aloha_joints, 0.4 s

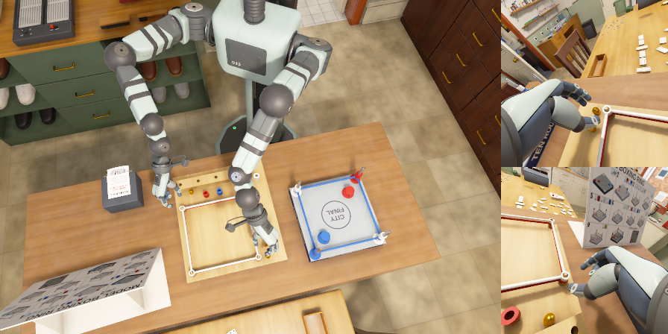R joints 106 26 60 90 34 17 -9, 626 -66 78, 8 44 -90, 98 -18 0, 20, tips 13 17 104, 13 62 105, 5 36 62, -8 34 56. L joints 116 -6 7 68 43 -19 68, 666 267 85, 33 -6 -94, -19 -98 0, 30, tips 12 -18 104, 20 -60 105, 5 -60 105, -8 -34 55. Torso joints 756. Base. Camera 846 311 1137, -37 -16 -92, -37 93 -1
[2.031, -0.099, 0.126, 1.183, 0.749, -0.339, 1.186, 0.37, 0.012, -0.018, 0.104, 0.020, -0.060, 0.105, 0.005, -0.060, 0.105, -0.008, -0.034, 0.055, 1.846, 0.457, 1.039, 1.564, 0.596, 0.291, -0.152, 0.25, 0.013, 0.017, 0.104, 0.013, 0.062, 0.105, 0.005, 0.036, 0.062, -0.008, 0.034, 0.056, 0.756, 0.000, 0.000, 0.000]

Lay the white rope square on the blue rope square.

[2.003, -0.114, 0.126, 1.142, 0.755, -0.355, 1.194, 0.37, 0.013, -0.018, 0.104, 0.020, -0.060, 0.105, 0.005, -0.060, 0.105, -0.008, -0.034, 0.055, 1.846, 0.458, 1.039, 1.564, 0.595, 0.290, -0.153, 0.24, 0.013, 0.017, 0.104, 0.013, 0.062, 0.105, 0.005, 0.036, 0.062, -0.008, 0.034, 0.055, 0.756, 0.000, 0.000, 0.000]
